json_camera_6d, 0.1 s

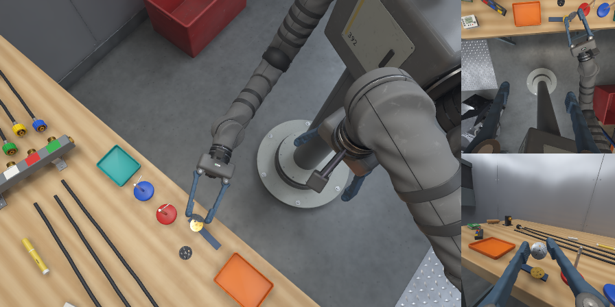R -84 163 814, -30 90 -30, -91 -37 -18, 37. L 186 24 601, 0 31 95, -60 -76 25, 124. Camera 915, 0 -31 -95
{"right": {"position": [-0.084, 0.163, 0.814], "rotation": [0.272, -0.221, -0.936, -0.913, -0.366, -0.179], "gripper": 0.037}, "left": {"position": [0.186, 0.024, 0.601], "rotation": [-0.799, 0.573, -0.182, -0.601, -0.760, 0.246], "gripper": 0.124}}

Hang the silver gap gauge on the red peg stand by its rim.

{"right": {"position": [-0.103, 0.134, 0.819], "rotation": [0.327, -0.332, -0.885, -0.784, -0.618, -0.058], "gripper": 0.034}, "left": {"position": [0.186, 0.024, 0.601], "rotation": [-0.799, 0.573, -0.183, -0.601, -0.760, 0.247], "gripper": 0.124}}
